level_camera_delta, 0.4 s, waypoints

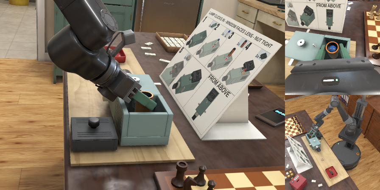R 45 334 701, 70 60 38, 48 0 -88, 46. Base. Camera 443, 5 42 91, 99 -12 0

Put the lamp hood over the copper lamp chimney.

R499480500 B500500500
